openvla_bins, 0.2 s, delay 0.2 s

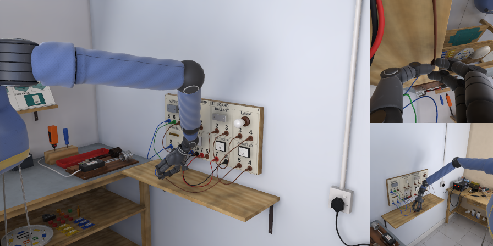R -110 268 1944, -52 71 47, -72 -7 -69, 0, tips 0 -9 158, 15 17 161, -15 2 157. Base. Camera 1577, -1 -97 -24

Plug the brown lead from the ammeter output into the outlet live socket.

128 128 128 128 128 128 1 128 128 128 128 128 128 128 128 128 128 128 128
